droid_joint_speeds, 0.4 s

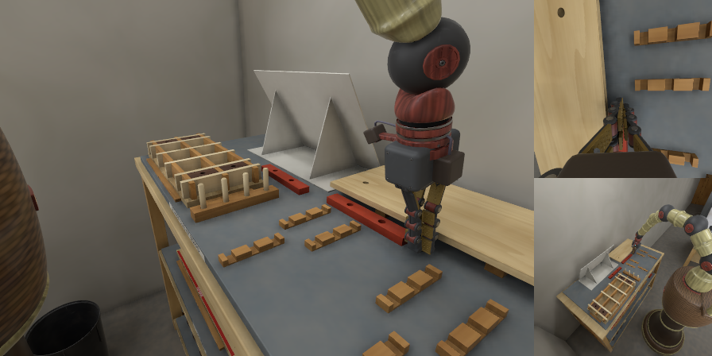R joints 40 54 26 63 12 26 54, 621 -456 44, 20 -5 -98, -95 23 -20, 0. Torso joints 411. Base. Camera 184 -571 321, 64 67 -38, 71 -70 -3

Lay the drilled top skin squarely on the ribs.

[-0.10, -0.08, 0.05, 0.11, -0.01, -0.08, 0.10, 1.00, 0.000, 0.000, 0.000, 0.000]
